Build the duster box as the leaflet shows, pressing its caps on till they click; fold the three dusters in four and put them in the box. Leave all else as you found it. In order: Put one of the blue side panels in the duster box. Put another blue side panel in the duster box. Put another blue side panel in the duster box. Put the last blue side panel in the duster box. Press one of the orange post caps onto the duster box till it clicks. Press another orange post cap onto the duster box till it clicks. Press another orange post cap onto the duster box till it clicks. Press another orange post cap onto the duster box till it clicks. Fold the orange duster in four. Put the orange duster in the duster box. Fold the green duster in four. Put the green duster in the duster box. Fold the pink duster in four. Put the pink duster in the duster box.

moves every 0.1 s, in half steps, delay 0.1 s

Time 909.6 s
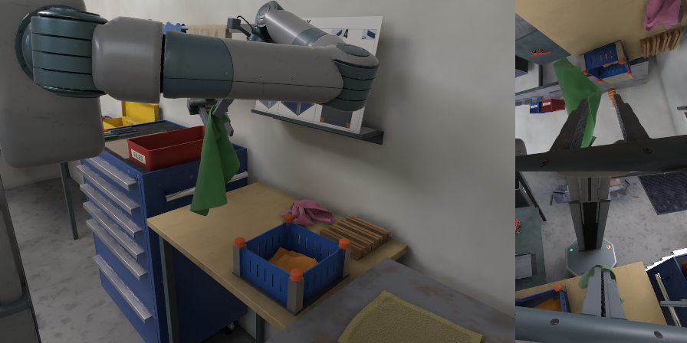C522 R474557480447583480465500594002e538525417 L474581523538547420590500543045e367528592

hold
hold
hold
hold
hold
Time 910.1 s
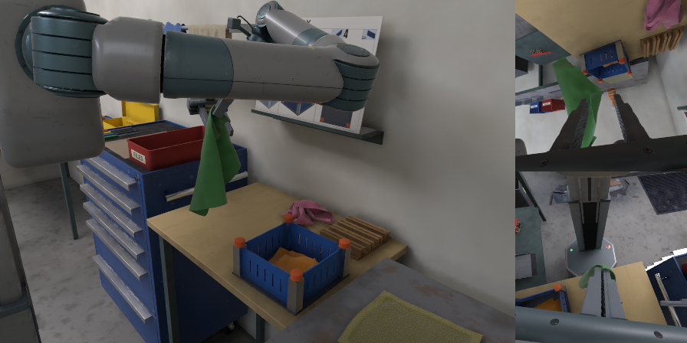C522 R474557480447583480466500594002e538525417 L474581523538547420590499543045e367528592

hold
hold
hold
hold
hold
hold
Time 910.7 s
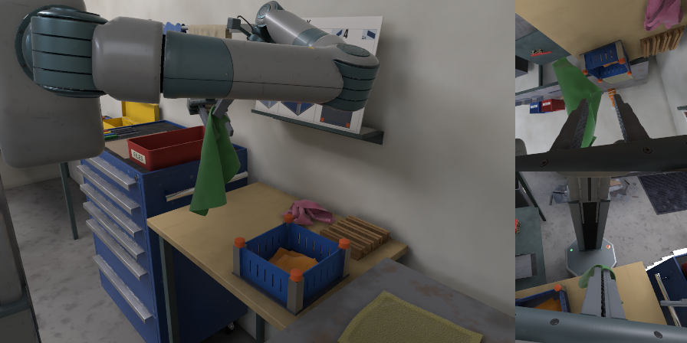C522 R474557480447583480466500594002e538525417 L474581523538547420590499543045e367528592

hold
hold
hold
hold
hold
hold
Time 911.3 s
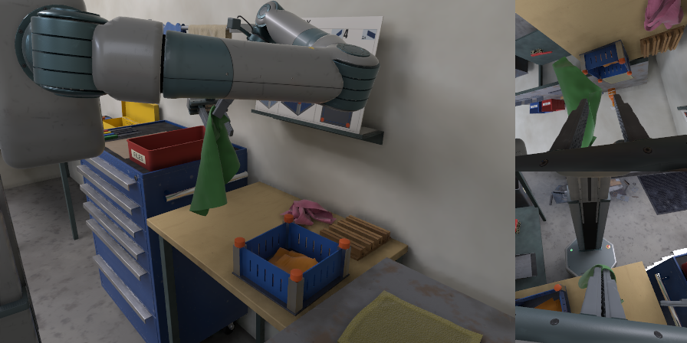C522 R474557480447583480466500594002e538525417 L474581523538547420590499543045e367528592

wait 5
L500498493501498502500
L500500486502496503497
L500502476505494504500
L501504466508490504497
L498506455511488505500
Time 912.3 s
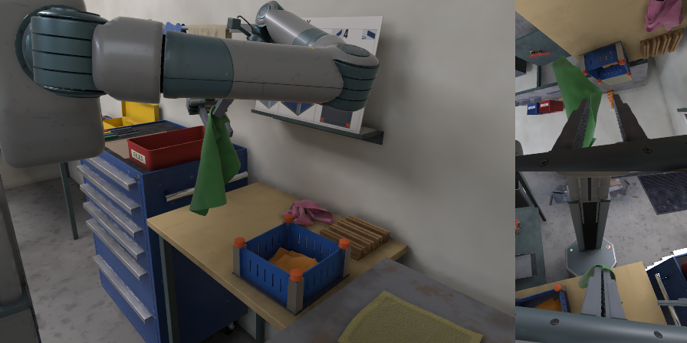C522 R474557480447583480466500594002e538525417 L474581521539549422589500545039e367527592

L498506448512484507497e517462503
L499508445512484507500e528452502
L499506442512482507497e537442501
L500508444512484507500
L502506446512486507500
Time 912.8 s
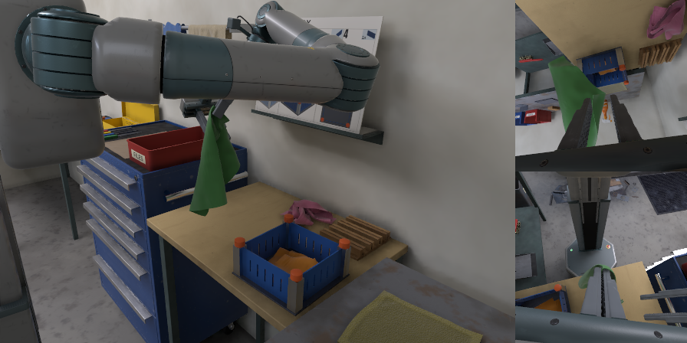C522 R474557480447583480466500594002e538526417 L474583511545557431584500555033e371519592

L503510452509488506500
L507512457
L510516464
L513518469501498502500e554484490
L515520473e549500491
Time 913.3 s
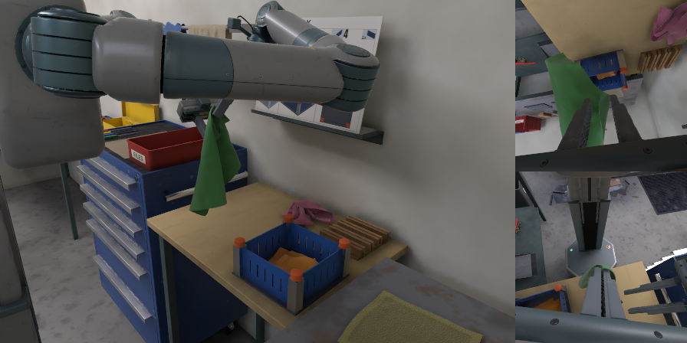C522 R474557480447583480466500594002e538525417 L476586502548561437580500560033e383506591

L515522473e542514493
L514520474e537518494
L511518478e530524494
L509512482e519524496
L506508484e513522498
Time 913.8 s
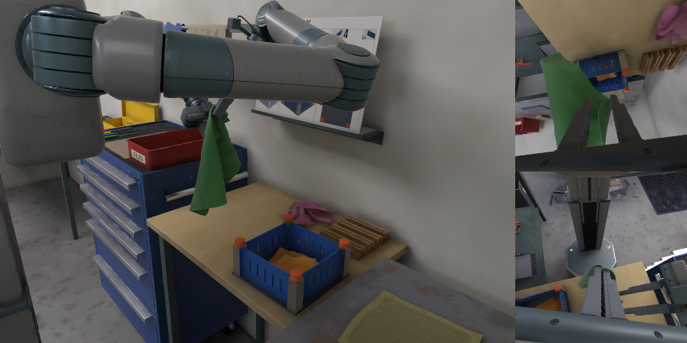C522 R474557480447583480466500594002e538525417 L479591498548561437580500560033e392506589

Le504520499
L500500493
hold
hold
hold
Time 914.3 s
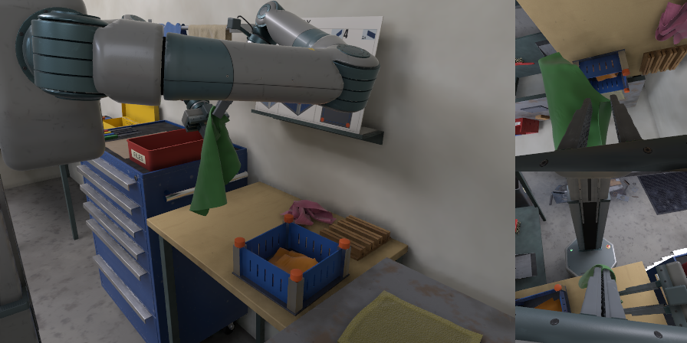C522 R474557480447583481466500594002e538526417 L480591497548561437580500560033e392509589

hold
hold
L498500494
L497500492
hold
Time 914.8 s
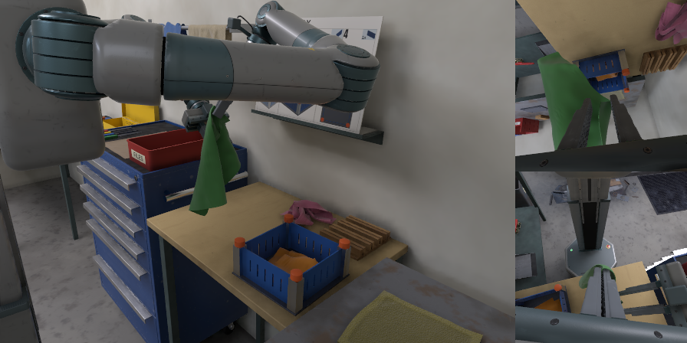C522 R474557480447583481466500594002e538526417 L480591497548561437580500560033e392510589

hold
hold
hold
L499498496502500499494
hold
hold
